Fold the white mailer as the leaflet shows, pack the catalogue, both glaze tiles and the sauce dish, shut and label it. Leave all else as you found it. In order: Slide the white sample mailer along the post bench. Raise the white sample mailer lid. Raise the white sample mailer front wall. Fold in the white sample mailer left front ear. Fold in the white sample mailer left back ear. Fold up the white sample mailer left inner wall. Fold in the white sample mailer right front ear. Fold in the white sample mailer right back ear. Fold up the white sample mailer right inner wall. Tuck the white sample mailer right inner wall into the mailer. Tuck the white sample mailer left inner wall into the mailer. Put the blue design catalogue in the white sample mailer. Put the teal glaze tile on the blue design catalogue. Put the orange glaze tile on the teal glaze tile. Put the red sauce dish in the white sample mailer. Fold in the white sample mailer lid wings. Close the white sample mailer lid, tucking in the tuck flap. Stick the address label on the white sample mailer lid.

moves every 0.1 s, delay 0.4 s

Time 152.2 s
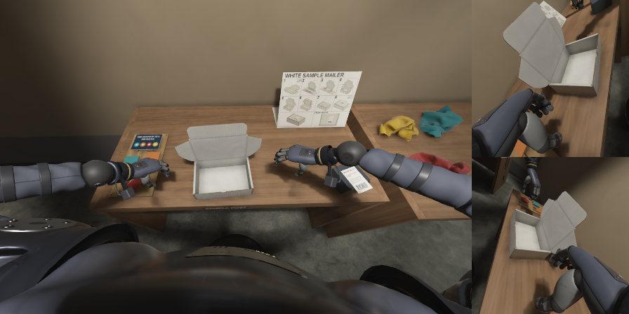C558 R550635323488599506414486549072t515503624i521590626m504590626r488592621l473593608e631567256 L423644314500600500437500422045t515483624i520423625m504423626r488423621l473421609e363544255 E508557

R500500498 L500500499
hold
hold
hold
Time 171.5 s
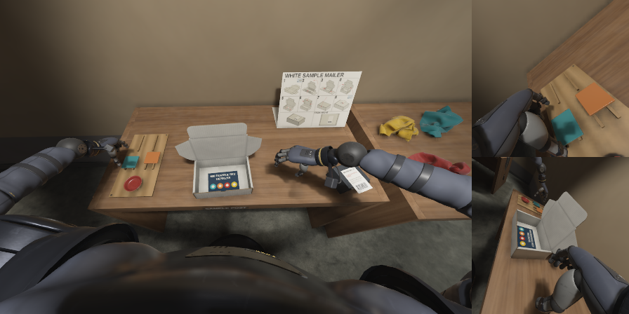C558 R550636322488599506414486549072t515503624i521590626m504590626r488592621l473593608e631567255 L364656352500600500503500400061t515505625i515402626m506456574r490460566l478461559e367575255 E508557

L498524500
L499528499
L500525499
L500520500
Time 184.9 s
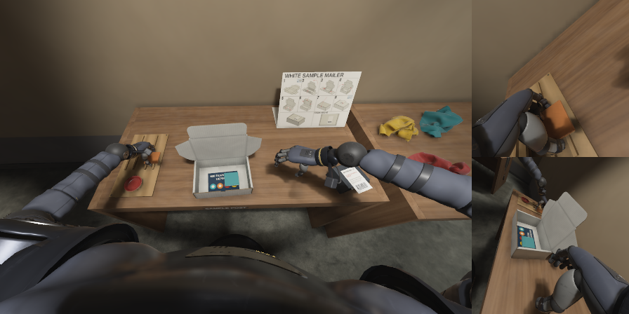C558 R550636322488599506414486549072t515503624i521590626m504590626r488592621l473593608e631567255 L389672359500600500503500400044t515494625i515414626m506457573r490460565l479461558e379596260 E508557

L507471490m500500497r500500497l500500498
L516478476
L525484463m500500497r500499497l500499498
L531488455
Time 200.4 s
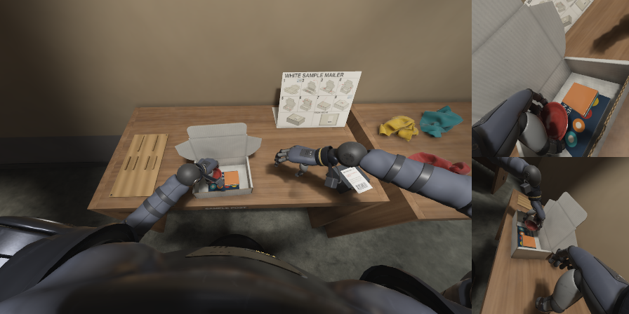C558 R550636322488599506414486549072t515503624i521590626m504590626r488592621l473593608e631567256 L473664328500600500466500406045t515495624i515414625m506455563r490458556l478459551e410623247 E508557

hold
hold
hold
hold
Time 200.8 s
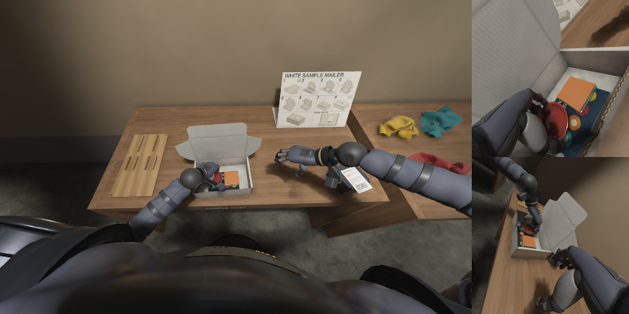C558 R550636322488599506414486549072t515503624i521590626m504590626r488592621l473593608e631567255 L473671328500600500466500406045t515495624i515414625m506455563r490458556l478459551e411623245 E508557

L500499501
hold
hold
hold
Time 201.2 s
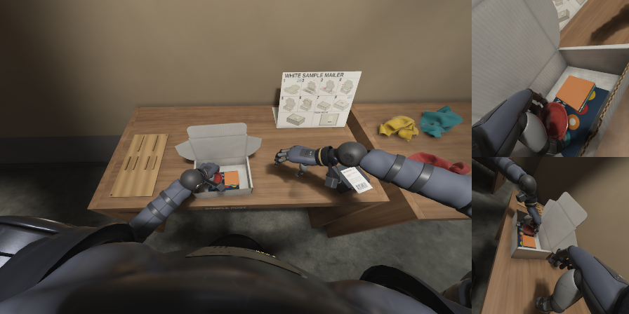C558 R550636322488599506414486549072t515503624i521590626m504590626r488592621l473593608e631567256 L473671328500600500466500406045t515495624i515414625m506455563r490458556l478459551e411623245 E508557

Lt501489500i500510500
Lt499500500i500501500
Lt500501500i500499500
Lt500502500i500498500
Lt500503500i500497500
Lt500507500i500492500m500501503r500501502l500501501
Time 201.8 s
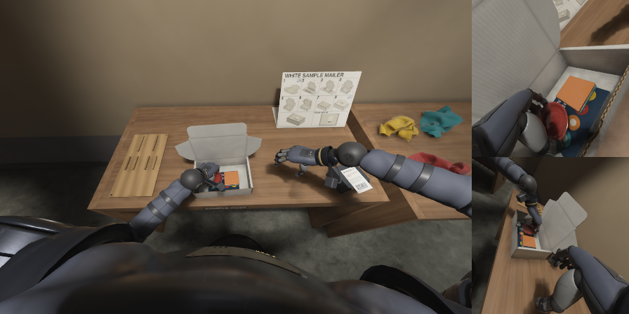C558 R550636322488599506414486549072t515503624i521590626m504590626r488592621l473593608e631567256 L473671328500600500466500406046t515495624i515413625m506455563r490458556l478459551e411623245 E508557

Lt500509500i500490500m500500506r500503503l501502505
Lt500504500i500494500m500500506r500501506l500501504
Lm500500506r500500504
Lm500501505r500501503l500500502
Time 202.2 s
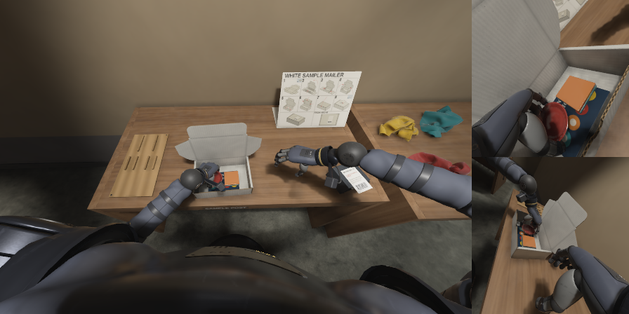C558 R550636322488599506414486549072t515503624i521590626m504590626r488592621l473593608e631567255 L473671328500600500466500406051t515499624i515410625m506455563r490458556l478459551e411623245 E508557

Lm500501504r500500502
Lr500500502
Lr500500502l501500502
Lr500500502
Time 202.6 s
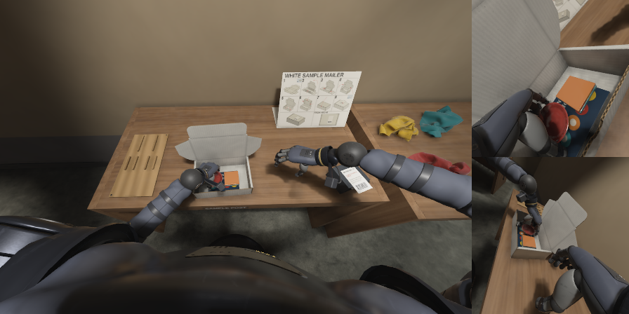C558 R550636322488599506414486549072t515503624i521590626m504590626r488592621l473593608e631567256 L473671328500600500466500406061t515505624i515401625m506456570r490460561l478460555e411623245 E508557

Lm500500501r500500502
Rt505502501i500504499m500501500 Ll500500502
Rt530517500i501515497m500511500r499504500
Rt552544488i503533488m500532497r498514499l497505498
Rt550567469i504539481m500544489r497534491l492517490
Rt519576455i504531480m501543481r496540483l490524483
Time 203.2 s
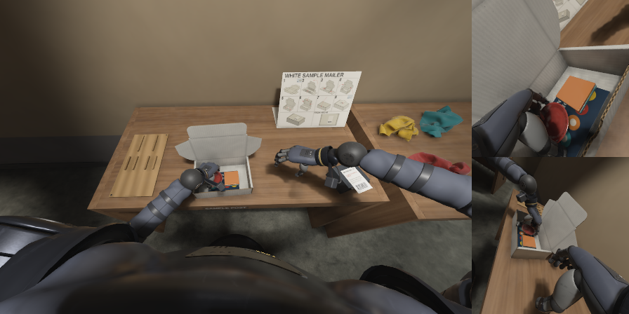C558 R550636322488599506414486549072t515503624i521590626m504590626r488592621l473593608e631567256 L473671328500600500466500406060t515505624i515402625m506457574r490460565l479461558e411623245 E508557

Rt490560461i502517487m501530480r497531483l491523481
Rt481534477i501509492m500515488r498515489l494514487
Rt486512494i501506493m500507493r499508493
Rt492504500m500503497r499506494l499504496
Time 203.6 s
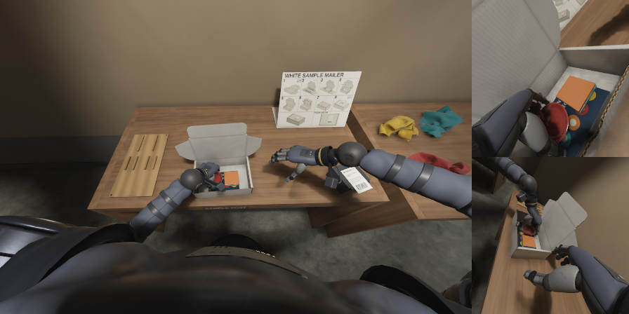C558 R550636322488599506414486549064t568543614i524622615m504622623r486609620l470599606e631567256 L473671328500600500466500406060t515505624i515402625m506457574r490460566l479461560e411623245 E508557

R497488503496501504500i500502497l499504495 L500487500
R491466510489505510500 L500465500
R485451515485507514500t501500500 L498451499501501501500
R480449516485508514500t501500499 L495451496501502501500
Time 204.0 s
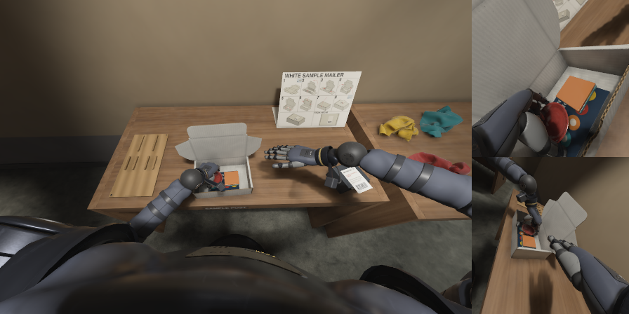C558 R550635322488599506414486549029t559602575i526641600m504651604r483640602l461619590e631567256 L473671328500600500466500406060t515505624i515402625m506457574r490460566l479461560e411623245 E508557

R472456516489508510500t501500499e492489523 L485460491502505501500
R461465517493507505500t501500499 L471473483505509501500
R451473516497506501500t499500500 L459484475507512502500
R445478516499506498500 L454489472507514502500
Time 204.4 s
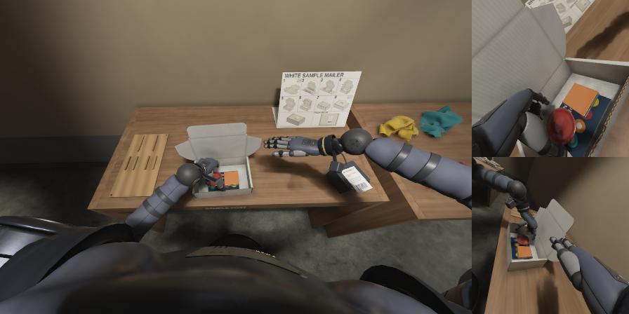C558 R546623325476597495419483556030t556604575i527643596m504653602r482645598l461620589e630566258 L473659328500600501466501406060t515505624i515402625m506457574r490460566l479461560e409622247 E508557

R448484515501505498500 L456491473507514502500
R455494513501504499500 L461493476507512502500e450433476
R461500511500503499500 L467493479506511502500
R458507511e468501530 L479495485504508501500
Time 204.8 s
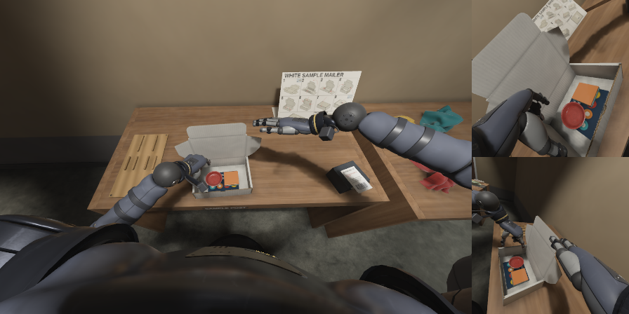C558 R530608332466593486427483566030t557603574i527643596m504653602r482645598l461620589e624562271 L462646321498600508455506411060t515505624i515402625m506457574r490460566l479461560e393613242 E508557

R452514512e462507530
R462513509e470508521
R483506504
hold
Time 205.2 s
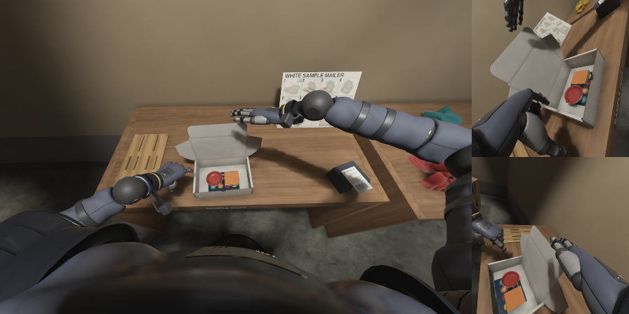C558 R510604338468594489430485570029t555604575i527643596m504653602r482645598l461620589e613560287 L445642311498598518439513422060t515505624i515402625m506457574r490460566l479461560e372585231 E508557

R503500499
R502500499
hold
hold
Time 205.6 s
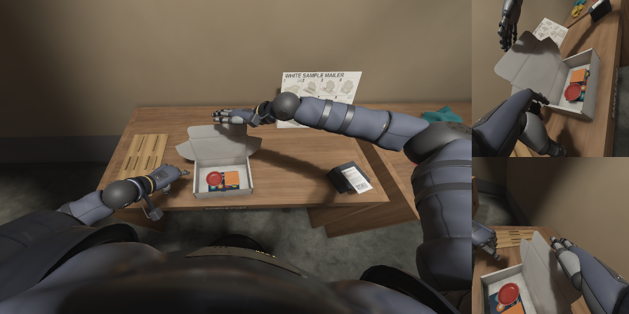C558 R496608341468594488430485570029t555604575i527643596m504653602r482645598l461620588e601562295 L443642310498598520437514424060t515505624i515402625m506457574r490460566l479461560e371581229 E508557

R498500501 L498501500
hold
hold
hold
